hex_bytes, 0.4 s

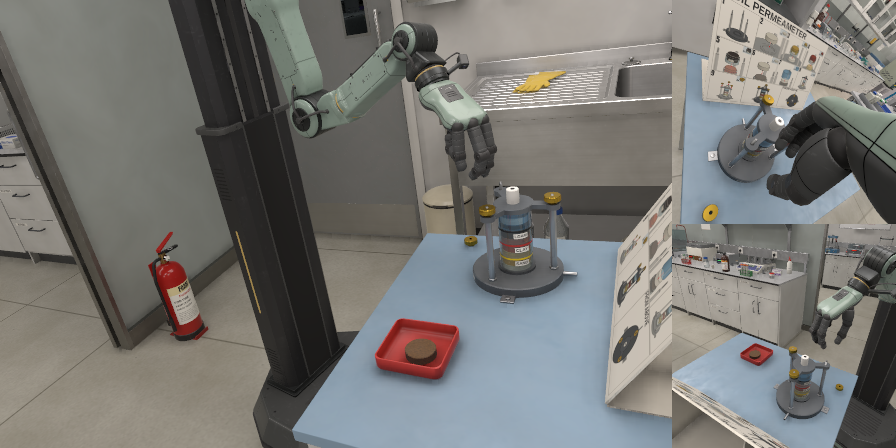R 191 357 967, -1 100 -1, 37 0 -93, 36, tips 20 29 148, 31 84 150, 9 84 149, -13 48 79. Base. Camera 562, -8 40 91, 98 19 0

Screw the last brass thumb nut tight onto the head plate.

8677138F67F980347AAF9800800800800800800800800800800800800800800800
